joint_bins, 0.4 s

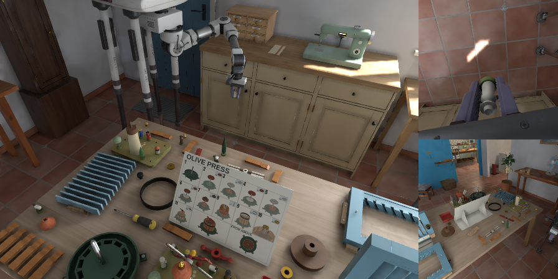R joints -73 101 98 123 84 77 26, 639 85 133, 0 -1 -100, -96 -28 0, 25. Torso joints 683. Base. Camera 1336 -1147 972, -44 62 -64, 81 59 2

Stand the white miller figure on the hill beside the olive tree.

128 128 128 128 128 128 128 47 128 75 93 148
